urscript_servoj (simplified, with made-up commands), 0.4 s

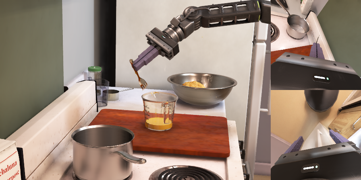R joints -69 6 -59 105 -15 76 14, 433 -197 1068, 0 0 -100, 0 100 0, 110. L joints 28 6 -20 78 -55 39 -95, 378 808 1186, 16 81 -56, 91 10 41, 2. Torso joints 530. Camera -717 1766 1481, 73 -64 -25, -65 -76 2
right: servoj([-1.2078, 0.0985, -1.0330, 1.8305, -0.2683, 1.3327, 0.2472])
right: rq_move(0)
left: servoj([0.4916, 0.1067, -0.3480, 1.3551, -0.9579, 0.6730, -1.6607])
left: rq_move(250)
set_torso([0.530])

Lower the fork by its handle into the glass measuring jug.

right: servoj([-1.2067, 0.0991, -1.0333, 1.8302, -0.2670, 1.3316, 0.2458])
left: servoj([0.3934, -0.0970, -0.3151, 1.7033, -1.5341, 0.7209, -1.2469])
left: rq_move(255)
